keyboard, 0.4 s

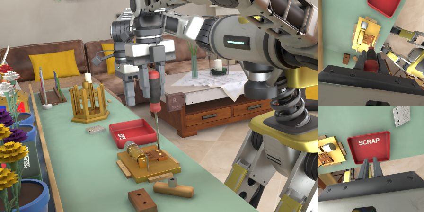R -111 271 1056, 0 100 0, -37 0 93, 13. L -30 201 857, 0 100 0, 87 0 50, 29. Base. Camera 388, -2 27 96, 100 9 0

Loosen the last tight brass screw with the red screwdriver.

L> d2 f1 s4 e45 x10
